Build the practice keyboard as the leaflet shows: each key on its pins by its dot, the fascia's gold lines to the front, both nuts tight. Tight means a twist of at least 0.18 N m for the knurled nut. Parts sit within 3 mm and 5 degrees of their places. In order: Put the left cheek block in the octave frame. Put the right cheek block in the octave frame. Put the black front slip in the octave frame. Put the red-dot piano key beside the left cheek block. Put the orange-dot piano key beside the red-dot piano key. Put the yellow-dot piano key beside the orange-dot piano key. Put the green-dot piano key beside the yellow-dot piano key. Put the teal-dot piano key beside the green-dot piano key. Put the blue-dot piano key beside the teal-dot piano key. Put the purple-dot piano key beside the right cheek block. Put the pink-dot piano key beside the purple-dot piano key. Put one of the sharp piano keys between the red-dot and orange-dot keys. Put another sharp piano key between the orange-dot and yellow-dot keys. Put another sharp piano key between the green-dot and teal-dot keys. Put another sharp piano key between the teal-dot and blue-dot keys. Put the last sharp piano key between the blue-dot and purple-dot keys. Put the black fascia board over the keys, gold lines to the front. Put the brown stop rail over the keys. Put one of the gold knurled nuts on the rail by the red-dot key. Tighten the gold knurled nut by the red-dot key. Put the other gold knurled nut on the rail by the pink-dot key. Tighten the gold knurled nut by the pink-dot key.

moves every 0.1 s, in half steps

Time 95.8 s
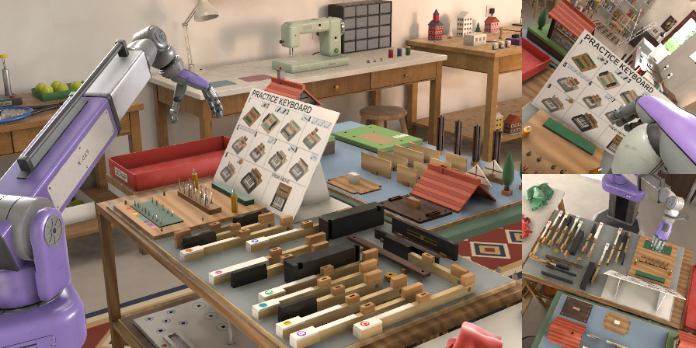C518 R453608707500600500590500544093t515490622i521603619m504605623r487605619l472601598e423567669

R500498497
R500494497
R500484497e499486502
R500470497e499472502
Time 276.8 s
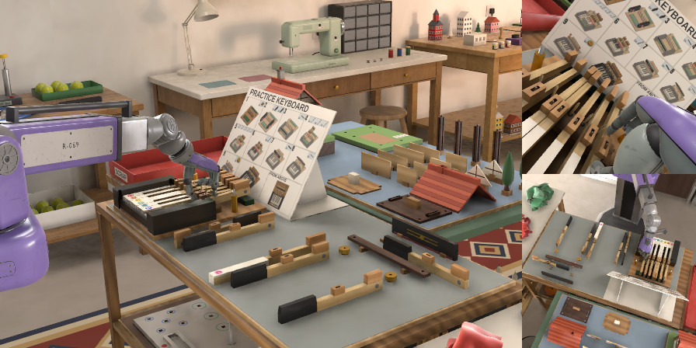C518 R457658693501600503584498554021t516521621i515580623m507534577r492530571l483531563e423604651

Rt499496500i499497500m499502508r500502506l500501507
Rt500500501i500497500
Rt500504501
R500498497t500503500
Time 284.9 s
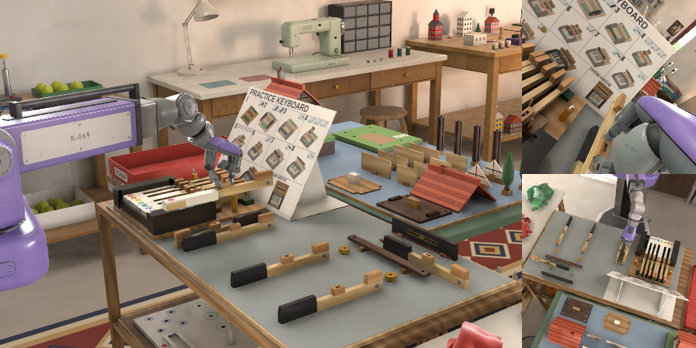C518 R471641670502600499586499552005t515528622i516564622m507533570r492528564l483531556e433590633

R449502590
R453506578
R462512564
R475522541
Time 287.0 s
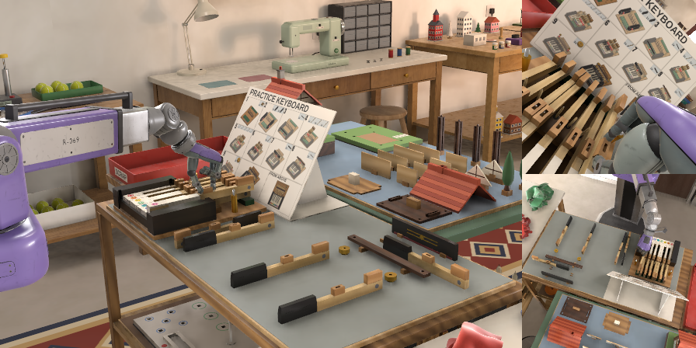C518 R460652690503600499585498552005t516528622i516564622m507533570r492529564l483531556e425599651

R500510497
R500510497
R500508497
R500508500
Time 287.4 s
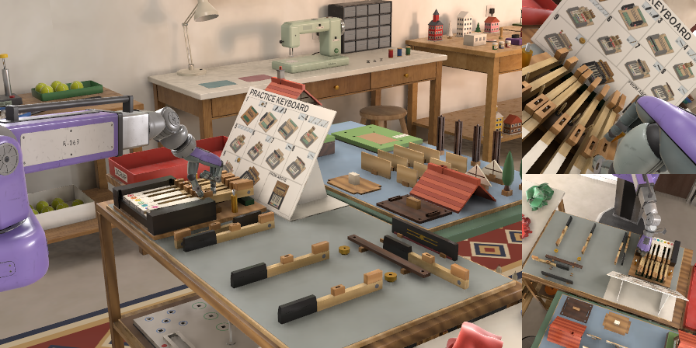C518 R460654690502600499585499552005t516528622i516564622m507533570r492529564l483531556e425601651

R500508500
R500508497
R500508497
R500512497
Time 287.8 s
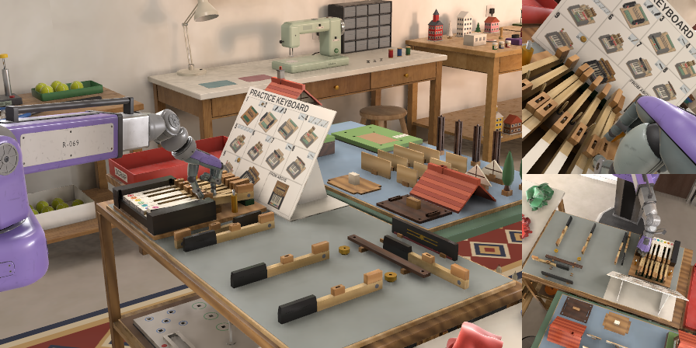C518 R460656690502600499585499552005t516529621i516565623m507533570r492529564l483531556e425602651

R501514498t501511497
R501498498
hold
hold
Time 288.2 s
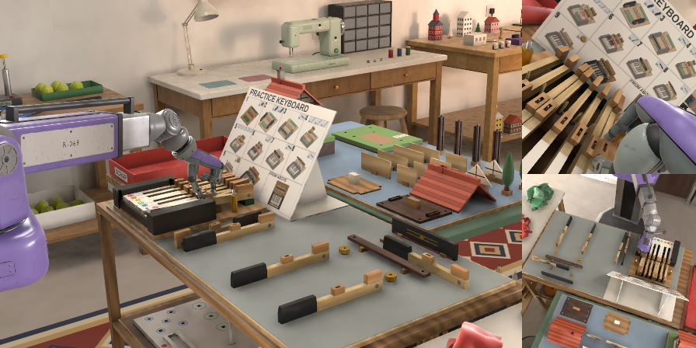C518 R460656691502600499585499552005t516528621i516564623m507533570r492529564l483531556e425602651

hold
hold
hold
R500490497
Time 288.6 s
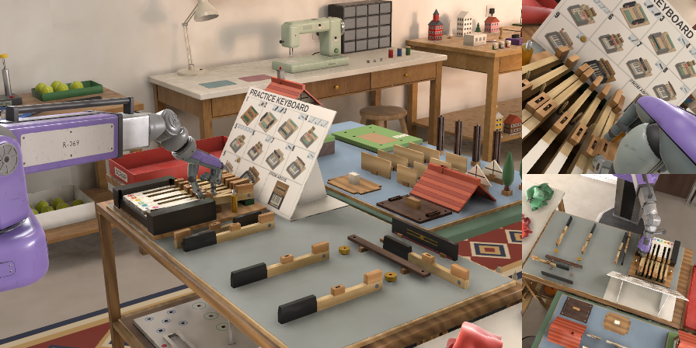C518 R460656690502600499585499552005t516528621i516564623m507533570r492529564l483531556e425602651

R500480497
R500472497t500513497
R500474497
R500484497
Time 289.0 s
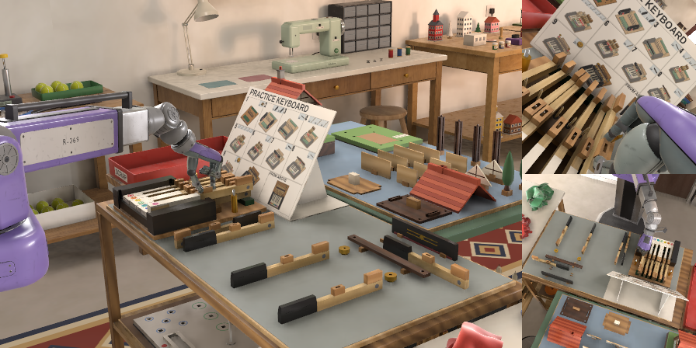C518 R460651690503600499585498552005t515528622i516564623m507533570r492529564l483531556e425598651

hold
hold
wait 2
R500498500498500499500t502513496
R500498500498502496500
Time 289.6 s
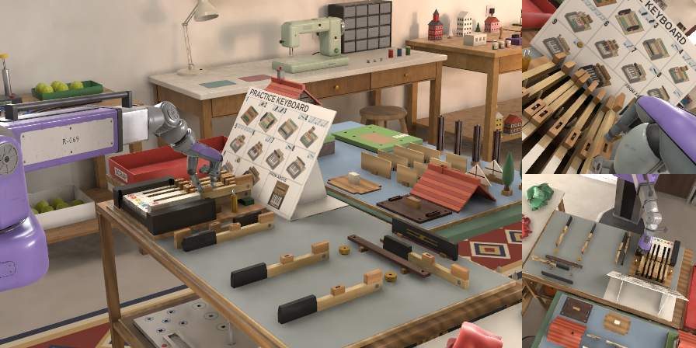C518 R460651690503600498585498552005t515528622i516564623m507533570r492529564l483531556e424598651

R498498499498502496500
R498502499
R500506497
R500508497
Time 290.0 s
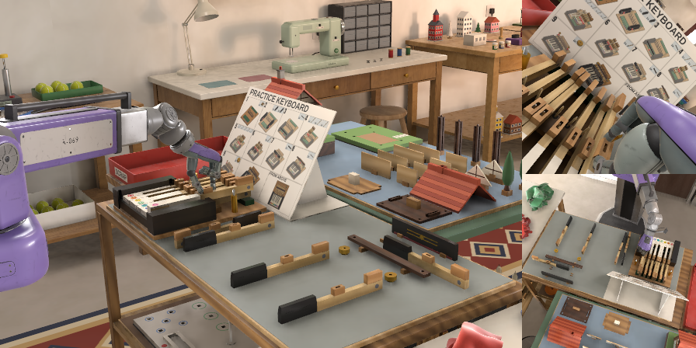C518 R460652690505600497586497551005t515528622i516564623m507533570r492529564l483531556e424599652

R500508497
R500508500
R500508500
R500508497
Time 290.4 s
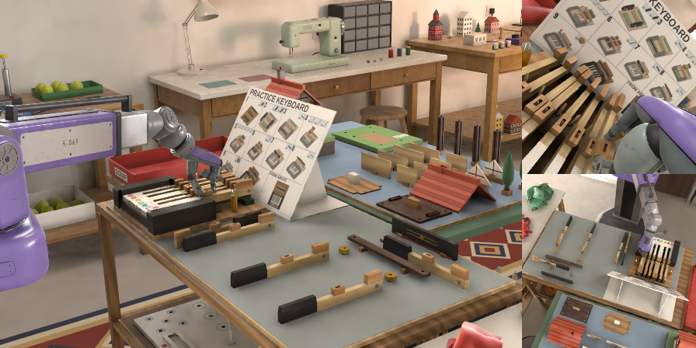C518 R460654691505600497586497551005t515528622i516564623m507533570r492529564l483531556e424601652

R500508497
R500508497
R500508497
R500510497
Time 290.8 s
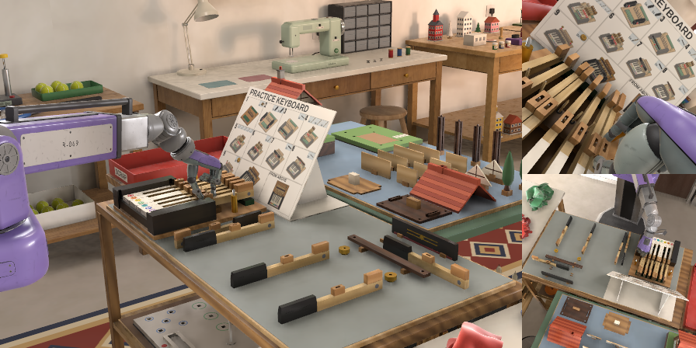C518 R460657690505600497586497551005t515528622i516564623m507533570r492529564l483531556e424603652

R500510497
R500506500
hold
hold
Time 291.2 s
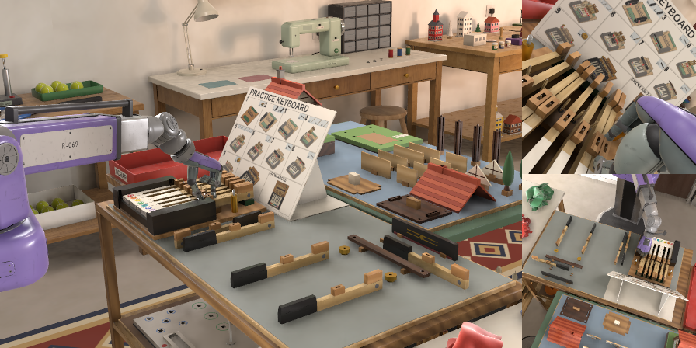C518 R459658691505600497586497551005t515528622i516564623m507533570r492529564l483531556e424604652

R500502497t503513496
hold
R501498498
hold
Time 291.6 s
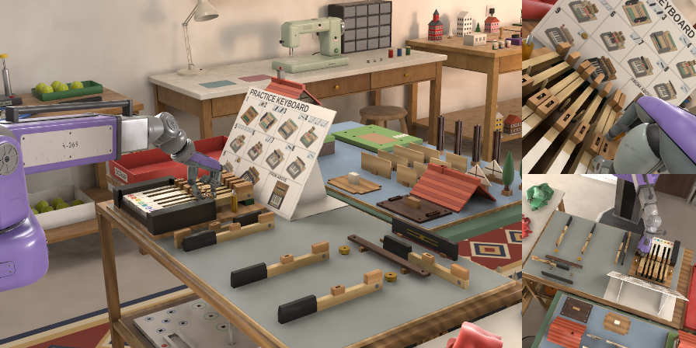C518 R460658690505600497586497551005t516528622i516564623m507533570r492529564l483531556e424604652

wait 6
Rt502510497i501493499
Rt500503500i500498500r500500499
Rt500499500i500501500r499500500l501500500
Rr499500500l499500500
Rt500499500i500501500r500500499l499500500
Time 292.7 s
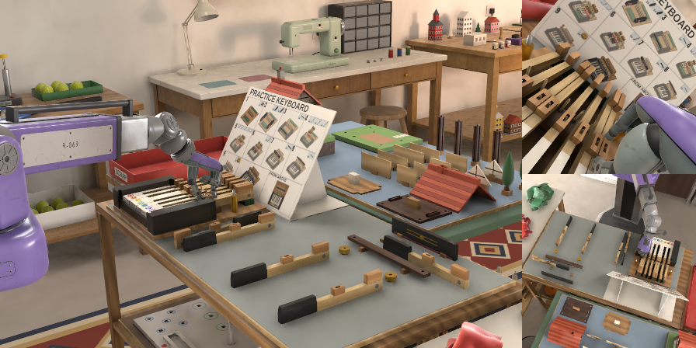C518 R460657690505600497586497551007t515527622i516565623m507533570r492528564l483531556e424604652

Ri500501500r501500500l500500501
Rt500497500i499503500l501500500
Rt500492500i499508500m500500503r500500503l501500502
Rt500491500m499501510r499501506l500500508
Rt500492500i500505500m499501507l500500507
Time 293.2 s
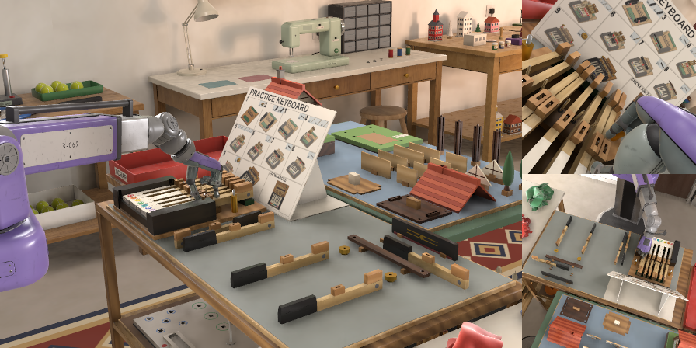C518 R460658691505600497586497551018t515520622i515573623m507533576r492529569l483530560e424604652

Rm499503510r499502509l499501509
Rm500502507
R500494497m500502507r500502506
R501476496m500501504r500501503l500501502
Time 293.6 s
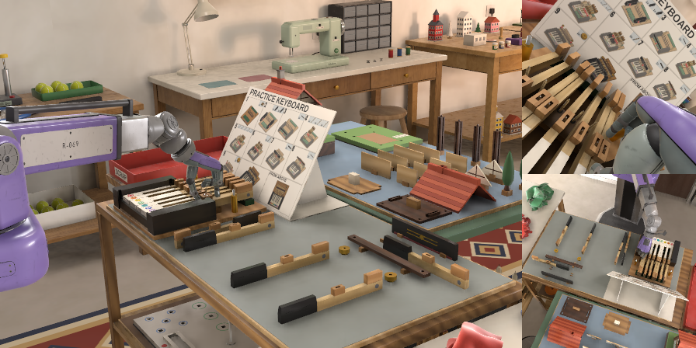C518 R460657690505600497586497551022t515518622i515574623m507535585r492531577l482531567e424604652

R507462485t500501500m500501503l500501504
R526460452t500503500
R545466418t500504500
R558480395500500503500
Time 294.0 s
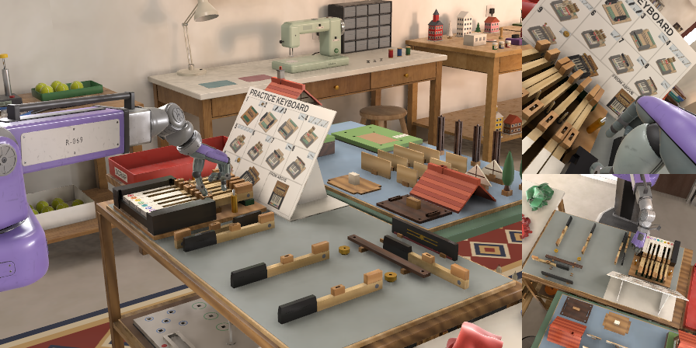C518 R466649678504600498586498552020t515520622i515574623m507536587r492531578l482532570e428597643

R564490388
R566496386502498501500
R567498385
R568498383500500500500
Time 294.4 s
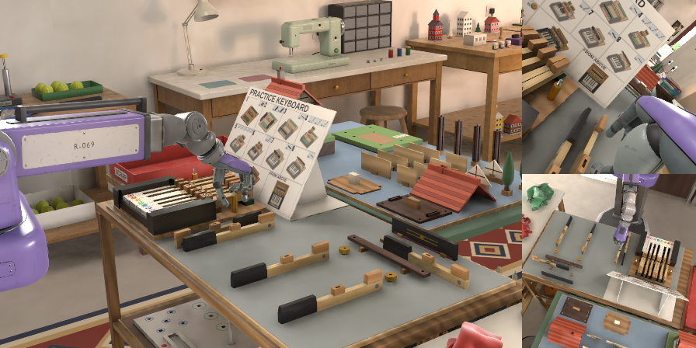C518 R479649657503600499585498553019t515521622i515574623m507536587r492531578l482532570e439596622

R567498385499500502500
R564498385500500503500
R565498383
R566500386500500500500
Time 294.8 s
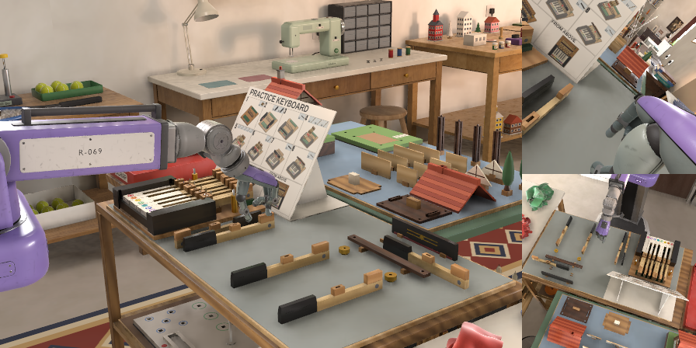C518 R495649630501600500585499553019t515521622i515574623m507536587r492531578l482532570e450596602

R562502391
R557506400499500502500
R549512414
R532524444500500500500
